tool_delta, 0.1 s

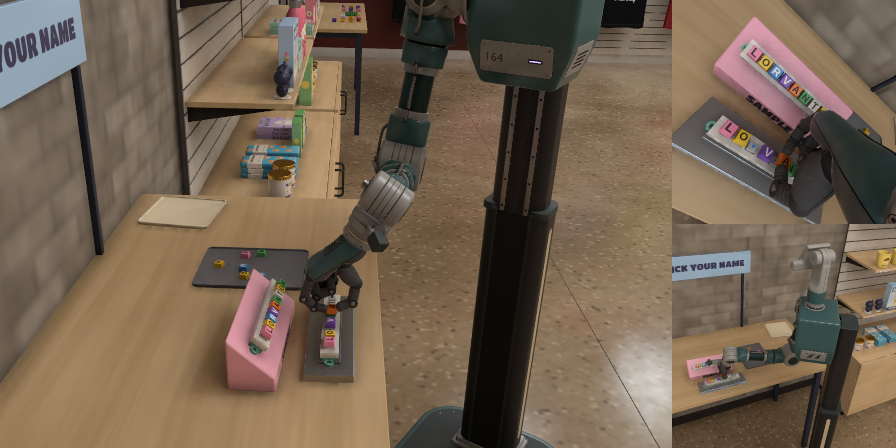R 5 627 1035, 10 99 0, -99 10 1, 6, tips 18 32 106, 18 61 108, 7 45 63, -10 43 56, -22 42 51. Base. Camera 678, 1 41 91, 100 -2 0

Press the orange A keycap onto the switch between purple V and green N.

R501503500500501500494t500505497i501493497m500500500r500500500l501500500 B500500500
